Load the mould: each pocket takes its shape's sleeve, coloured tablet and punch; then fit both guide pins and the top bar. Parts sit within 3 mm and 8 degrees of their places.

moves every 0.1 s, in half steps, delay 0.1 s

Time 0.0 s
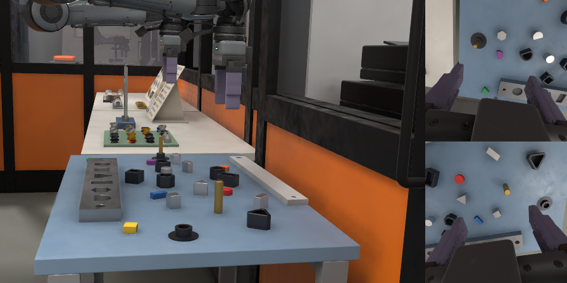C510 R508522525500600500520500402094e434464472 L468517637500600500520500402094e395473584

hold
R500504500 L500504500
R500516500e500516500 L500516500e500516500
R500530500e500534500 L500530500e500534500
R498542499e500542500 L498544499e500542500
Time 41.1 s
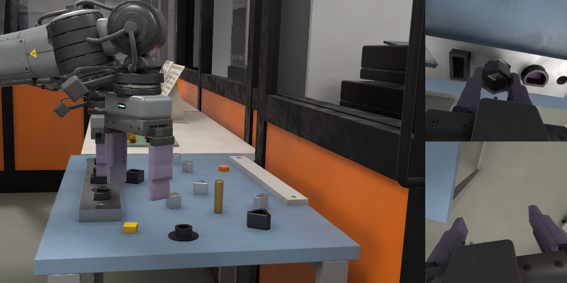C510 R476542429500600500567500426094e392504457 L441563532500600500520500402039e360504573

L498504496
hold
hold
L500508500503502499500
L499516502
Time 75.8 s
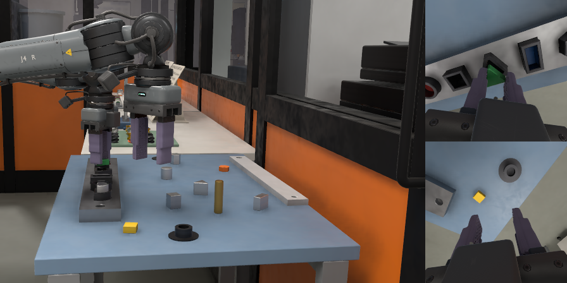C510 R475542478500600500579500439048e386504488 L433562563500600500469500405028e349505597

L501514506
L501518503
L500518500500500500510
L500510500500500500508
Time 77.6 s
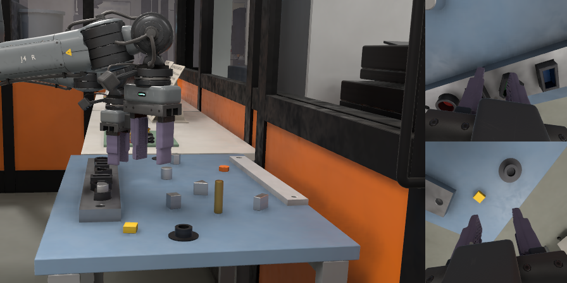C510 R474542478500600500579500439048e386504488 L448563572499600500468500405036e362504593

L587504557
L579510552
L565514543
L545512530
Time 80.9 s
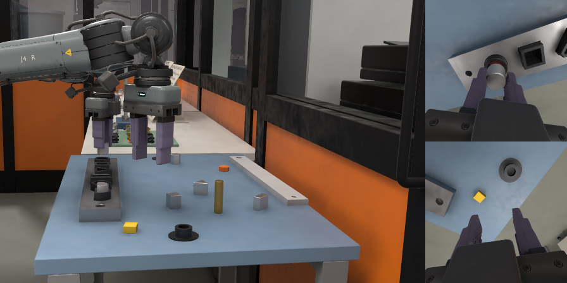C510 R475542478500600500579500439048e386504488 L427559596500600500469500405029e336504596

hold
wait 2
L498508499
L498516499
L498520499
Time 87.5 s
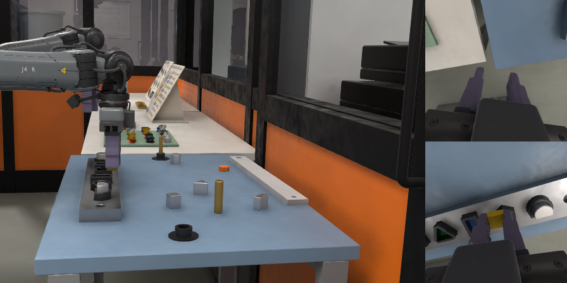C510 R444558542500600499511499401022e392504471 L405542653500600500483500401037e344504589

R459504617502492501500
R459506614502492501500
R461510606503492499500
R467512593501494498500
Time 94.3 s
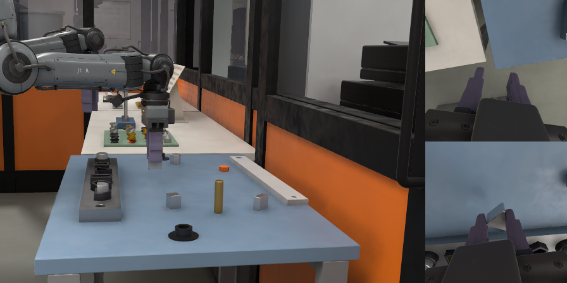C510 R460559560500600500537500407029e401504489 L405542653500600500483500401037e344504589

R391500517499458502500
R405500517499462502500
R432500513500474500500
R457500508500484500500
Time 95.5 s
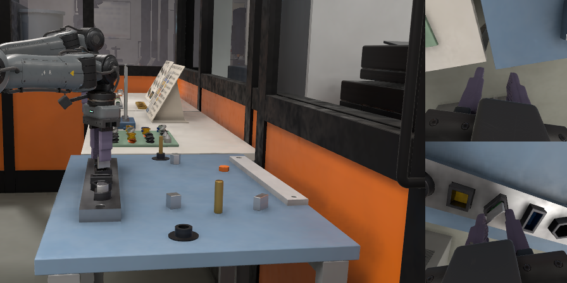C510 R433562565500600500566500425029e395505482 L405542653500600500483500401037e344504589

R500520500
R500520500500500500510
R500510500500500500507
R500504500
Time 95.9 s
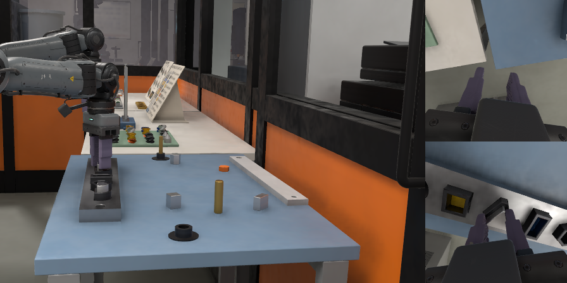C510 R433566564500600500566500425029e395505482 L405542653500600500483500401037e344504589

hold
R500500500
hold
hold
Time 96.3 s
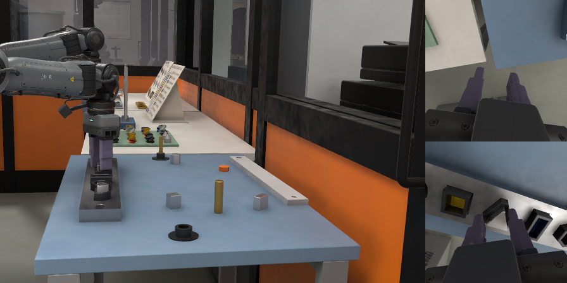C510 R433566565500600500566500425036e395505482 L405542653500600500483500401037e344504589

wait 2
R500470500
R505446496
R528458475500504500500
R554480454500508500505
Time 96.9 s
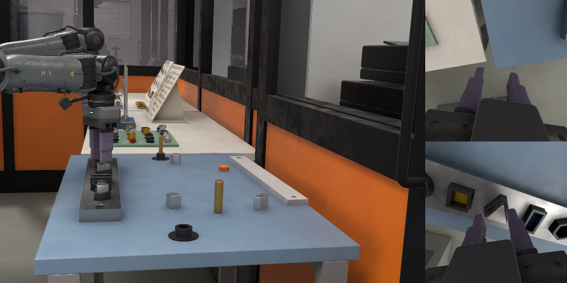C510 R434559564500600500566500425036e395505481 L405542653500600500483500401037e344504589

R578492436500510500500
R590498425500512500500
R594500423500512500500
R594500423498512499500
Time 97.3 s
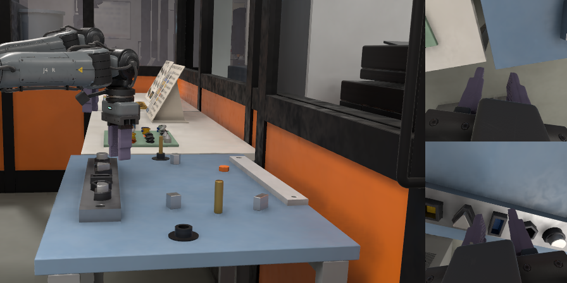C510 R452557549500600501559501420038e392505480 L405542653500600500483500401037e344504589

R595508421498512499500
R594518423500512500500
R584530431500512500500
R572540442498510499500
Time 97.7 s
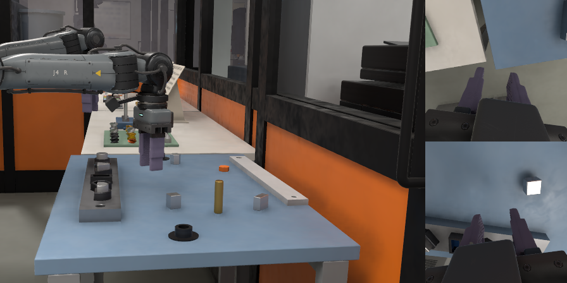C510 R472560531499600501552501414041e396505484 L405542653500600500483500401037e344504589

R550536461499506497500
R527526477499504497500
R510514492
hold
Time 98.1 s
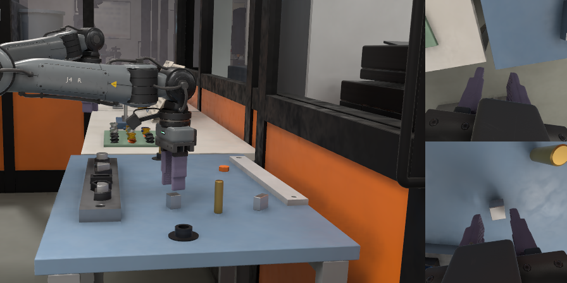C510 R481567524500600500548500412041e400505484 L405542653500600500483500401037e344504589

R502500501
hold
R500502500
R499510502
R497518501500502500500
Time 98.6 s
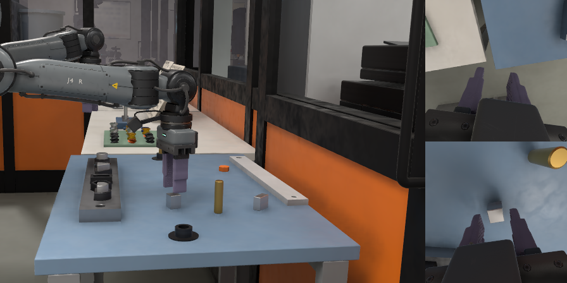C510 R481568524500600500548500412041e400505484 L405542653500600500483500401037e344504589

R498520499
R500520500500500500472
R502514501
R500508500
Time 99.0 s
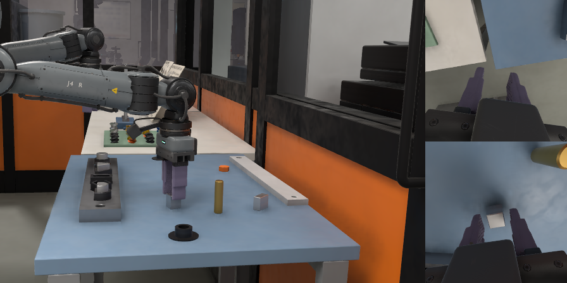C510 R481572524500600500547500412041e401505484 L405542653500600500483500401037e344504589

hold
hold
hold
hold
R499486502
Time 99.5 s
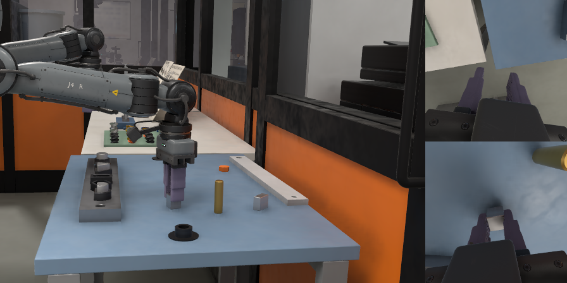C510 R481572524500600500547500412024e401505484 L405542653500600500483500401037e344504589

R495468504
R481446521500504500500
R464432541499506502500
R444442564499508502500
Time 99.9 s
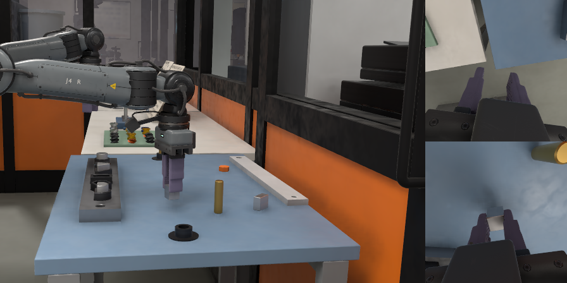C510 R478564527500600500545500411024e398505484 L406542653500600500483500401037e344504589

R429460580500512500500
R419476588500514500500
R417488589502514501500
R418494592502514501500
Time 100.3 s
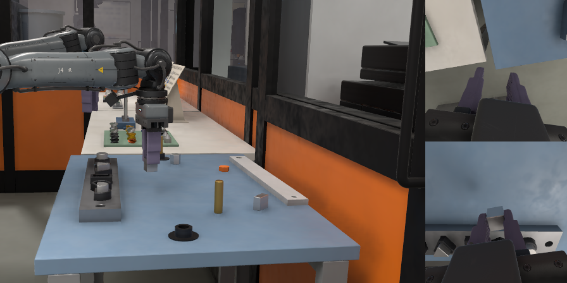C510 R462556545500600499537499407024e397505482 L405542653500600500483500401037e344504589

R418498592502512501500
R416500591502512501500
R419500590500514500500
R425504585500512500500
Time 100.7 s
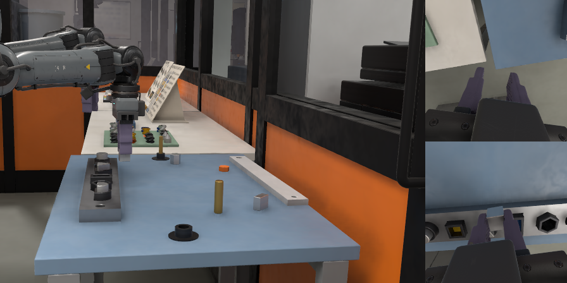C510 R444555565500600500528500404024e401504487 L405542653500600500483500401037e344504589

R435508574502510501500
R453516550502508501500
R474518528
R491510511
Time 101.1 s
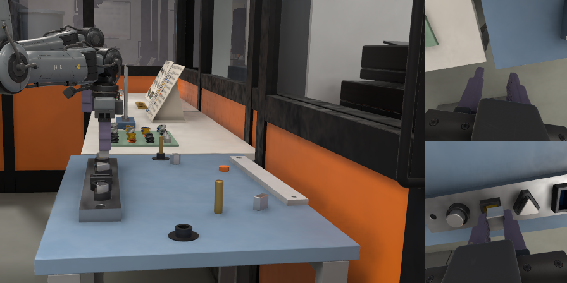C510 R431558579500600500521500402024e401504495 L405542653500600500483500401037e344504589

hold
hold
hold
R501508498500502500500
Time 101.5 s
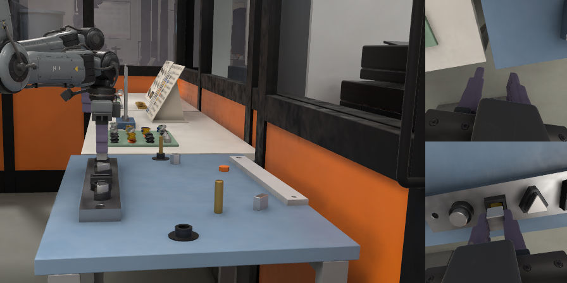C510 R430559580500600500521500402024e401504495 L405542653500600500483500401037e344504589

R501516498
R500520500
R502520501
R500518500
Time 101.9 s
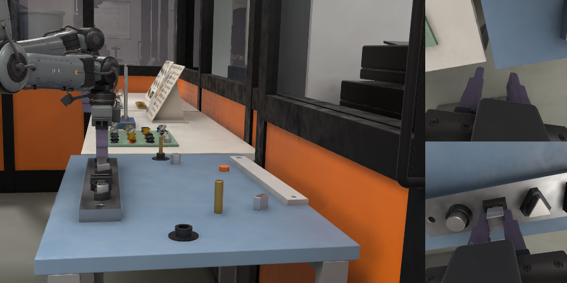C510 R431563580500600500520500402024e400504495 L405542653500600500483500401037e344504589

R500518500500500500510
R500512500500500500507
R500504500
hold
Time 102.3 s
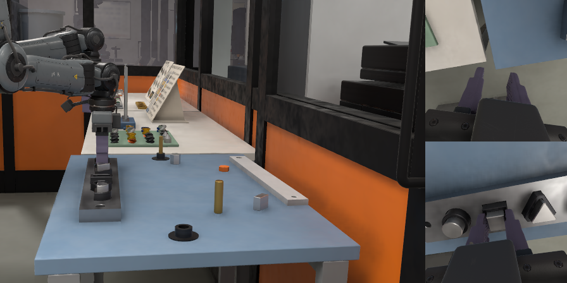C510 R431566580500600500520500402031e399504496 L405542653500600500483500401037e344504589

hold
hold
R500484500 L512500493500502500507
R501464498 L527500484500506500500
R504446493500498500500 L549502470500512500500
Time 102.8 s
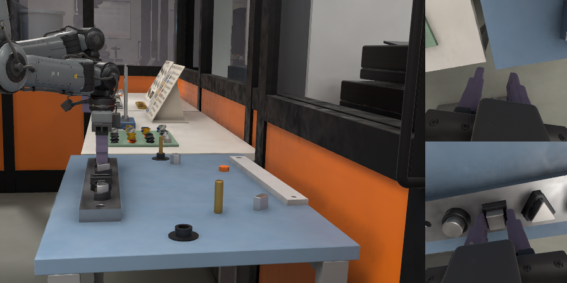C510 R430563580500600500520500402031e400504495 L407542652500600500482500402037e344504590

R509434482498496499500 L569506457500518500500
R520430455498490499500 L586510446500522500500
R532438430500486500500e491506451 L594510440500524500500
R539478411499484502500 L597508437500524500500
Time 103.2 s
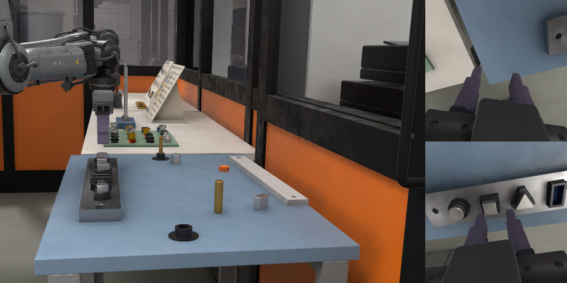C510 R434549573501600500525500403031e401504487 L423544642500600500468500405044e349505595

R541518405499482502500 L597508439500524500500
R543528401500480500500 L596510441498524499500
R545520398498480499500 L593516442499524497500
R546512396498478499500 L580534447499520497500
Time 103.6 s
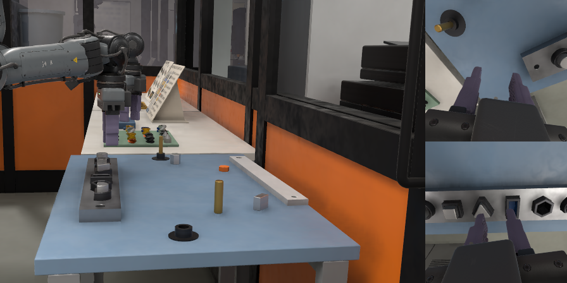C510 R443551552500600501539501408031e392505475 L445546628499600500451500413044e362504599

R545504395500478500500 L562548460500516500500
R544500397500480500500 L540542476500510500500
R546500396498480499500 L520528487499506497500
R546500396498478499500 L509514494
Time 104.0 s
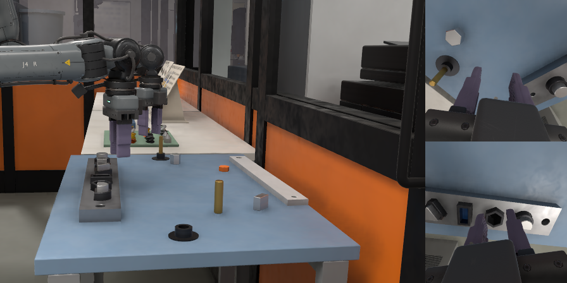C510 R453552528500600501553501415031e381503472 L457555621499600500442500418044e369503600

R545500395498478499500
R546500396498480499500
R548498398500480500500
R546486401500480500500
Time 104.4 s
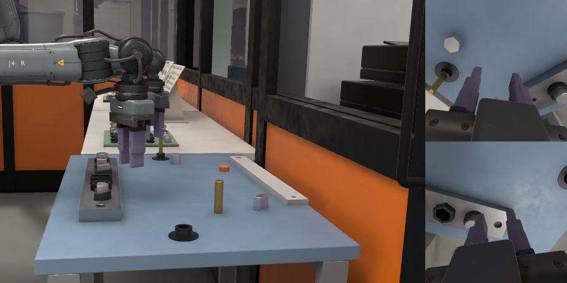C510 R463552505500600500567500426031e377503479 L457556620500600500441500419044e369503600

R543472406498480499500
R540462416498484499500
R534458429497486501500
R525470452497490501500
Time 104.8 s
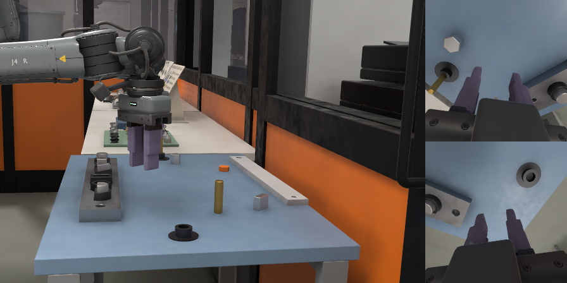C510 R472545484500600500576500436031e383504486 L457556620500600500442500419044e369503600

R517486470500494500500
R507496486
hold
hold
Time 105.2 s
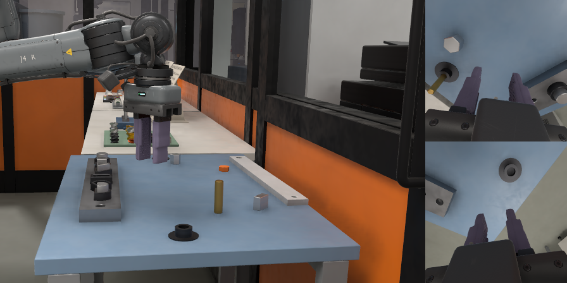C510 R475542478500600500579500439031e386504487 L457556620500600500442500419044e369503600

hold
hold
B504500498
B514500492
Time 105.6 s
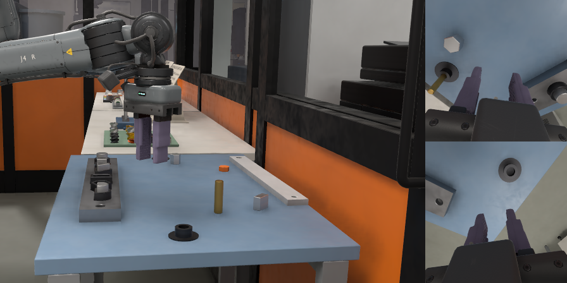C510 R474542478500600500579500439031e387504486 L458556620500600500441500419044e370503600

B529500483
L508498503500500500500 B543500475
B552501470
B555501468
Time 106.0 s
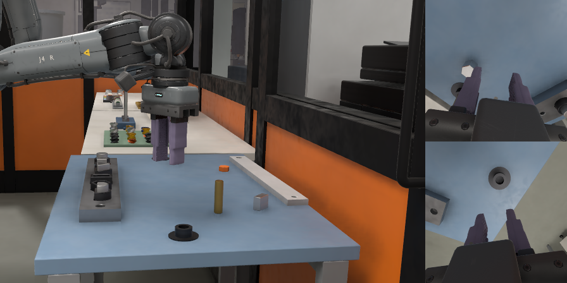C510 R487542477500600500574500433031e399504491 L480556620500600500436500423044e390503606

B554500468
B549500472
L499500497 B540501477
B526501485
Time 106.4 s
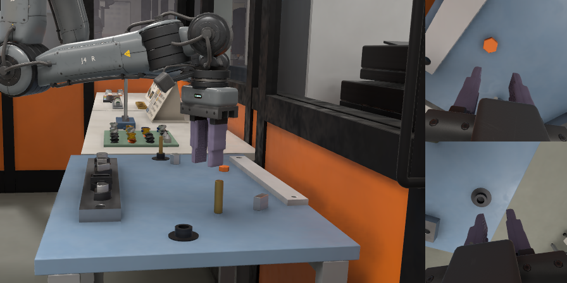C510 R502542474500600500568500427031e416504496 L508556617500600500429500429044e417503611

B511500494
hold
hold
hold
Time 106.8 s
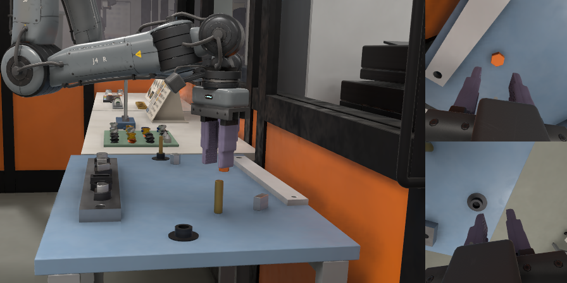C510 R503542474500600500567500426031e418504497 L510556616500600500429500430044e420503612

hold
hold
hold
L498516499
